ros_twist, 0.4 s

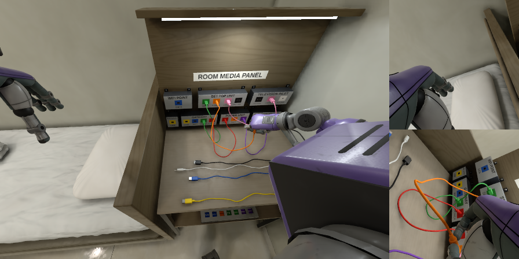R 373 -459 949, 36 -31 -88, 73 68 6, 2, tips 18 34 107, 18 57 109, 7 45 63, -10 43 55. L 468 152 1187, 0 0 -100, -100 0 0, 96, tips 15 12 123, 21 -106 124, 4 -106 125, -13 -107 122. Base. Head -27 46. Camera 130 -36 1376, 62 -31 -72, -45 -89 0

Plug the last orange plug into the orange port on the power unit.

right_twist: {linear: {x: 0.038, y: 0.014, z: -0.085}, angular: {x: -0.34, y: -0.18, z: 0.61}}
right_gripper: {position: 0.000}
right_thumb: {thumb_x: 0.000, thumb_y: 0.000, thumb_z: 0.000}
right_index: {index_x: 0.000, index_y: 0.000, index_z: 0.000}
right_middle: {middle_x: 0.000, middle_y: 0.000, middle_z: 0.000}
right_ring: {ring_x: 0.000, ring_y: 0.000, ring_z: 0.000}
left_twist: {linear: {x: 0.000, y: 0.000, z: 0.000}, angular: {x: 0.00, y: 0.00, z: 0.00}}
left_gripper: {position: 0.096}
left_thumb: {thumb_x: 0.000, thumb_y: 0.000, thumb_z: 0.000}
left_index: {index_x: 0.000, index_y: 0.000, index_z: 0.000}
left_middle: {middle_x: 0.000, middle_y: 0.000, middle_z: 0.000}
left_ring: {ring_x: 0.000, ring_y: 0.000, ring_z: 0.000}
cmd_vel: {linear: {x: 0.000, y: 0.000}, angular: {z: 0.000}}
head: {pan: 0.00, tilt: 0.00}
